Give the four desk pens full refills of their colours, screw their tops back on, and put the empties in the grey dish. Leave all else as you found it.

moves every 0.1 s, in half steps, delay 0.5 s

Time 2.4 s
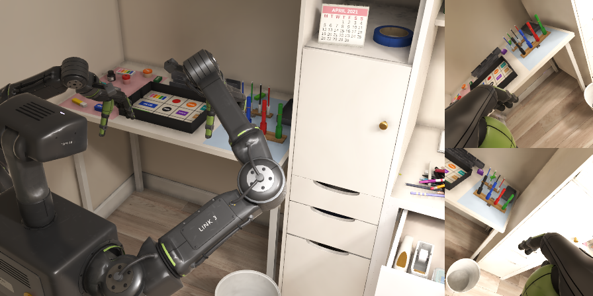C533 R500662535500600500556500583096t515488623i523606624m506606625r490540567l479539560e519650455 L424686575500600500444500417096t515512623i520394624m504408625r488400622l472398603e341670560

Lm500500495r500500495l500500492
R500496498 Lm500500496l500500498
R500490498e498492502 L500490498l500500498e500492500
R500478498e498478502 L500476498l500500498e500478500
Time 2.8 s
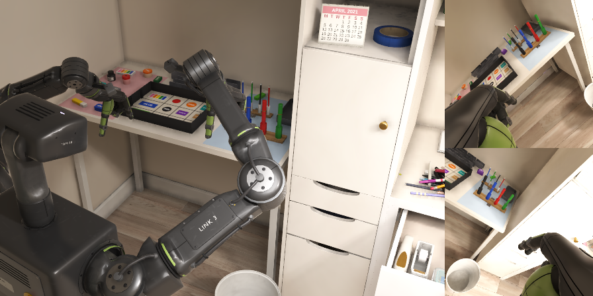C533 R500662535500600500556500583096t515488623i523606624m506606625r490540566l479539560e519650455 L424686575500600500444500417072t515512623i515395624m506456579r490460571l479461571e341670560

R500462496e500466502 L500462496l500500498e502466500
R500450496e498456502 L500450496e502458500
R500446498e496452502 L500446498e504454500
R500452498e498456502 L500450498e502456500
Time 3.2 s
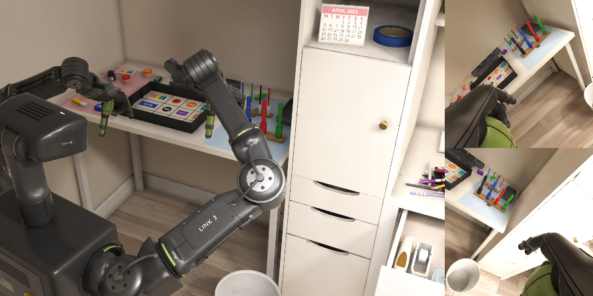C533 R500662535500600500556500583096t515488623i523606624m506606625r490540566l479539560e519650456 L424685575499600500444500417072t515512623i515395624m506456574r490460567l479461562e341669560

R500456496e498458502 L500454498e502458500
R500460496e500460500 L500460498e500460500
R500458498e500460500 L500458498e500460500
R500460498e500460502 L500460496e500460500
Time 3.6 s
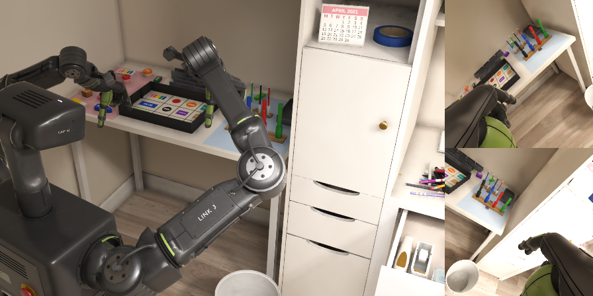C533 R500652535500600500556500583096t515488623i523606624m506606625r490540566l479539560e518641456 L423676575499600500444500417072t515512623i515395624m506457574r490460566l479461560e341660560

R500458498e500460502 L500458496e500460500
R500458496e500460500 L500458498e500460500
R500460496e500460500 L500460498e500462500
R500468496e504466500 L500468498e498466500
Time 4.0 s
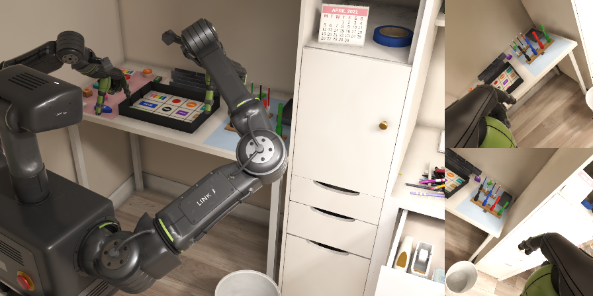C533 R500643535500600500556500583096t515488623i523606624m506606625r490540566l479539560e518632456 L423667575499600500444500417072t515512623i515395624m506457574r490460566l479461560e341651560

R500482498e504478500 L500480498e498476500
R502494498
hold
L500498496
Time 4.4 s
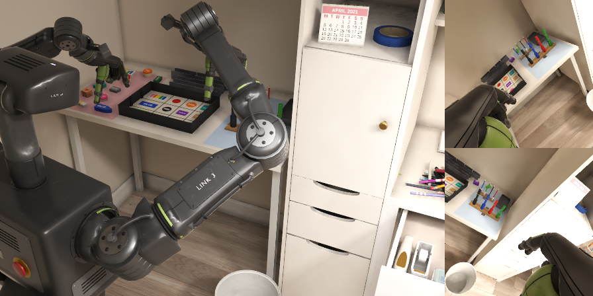C533 R500635535500600500556500583096t515488623i523606624m506606625r490540566l479539560e518623456 L423658575499600500444500417072t515512623i515395624m506457574r490460566l479461560e341643560

hold
hold
B501501499
B505505497
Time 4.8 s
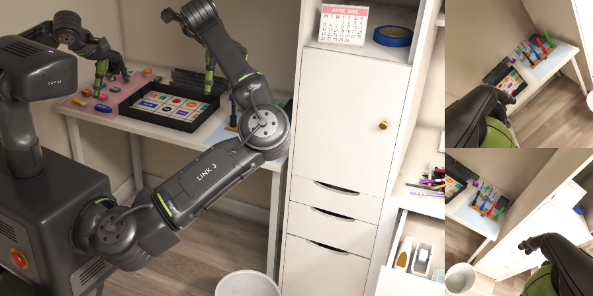C533 R500633535500600500556500583096t515488623i523606624m506606625r490540566l479539560e519620455 L424656575499600500444500417072t515512623i515395624m506457574r490460566l479461560e341640560

B510510495
B515515492
B520519489
B525524486
